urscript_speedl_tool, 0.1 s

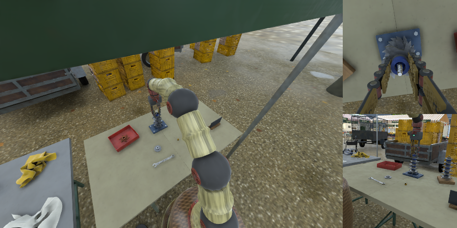R -120 682 674, -1 100 1, -89 0 -45, 32. Base. Camera 859, 0 71 70, 100 0 0

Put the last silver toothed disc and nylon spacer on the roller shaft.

speedl(in_tool([0.000, 0.001, 0.009, 0.00, 0.00, 0.00]), a=5)
rq_move(172)
set_base([0.000, 0.000, 0.00])
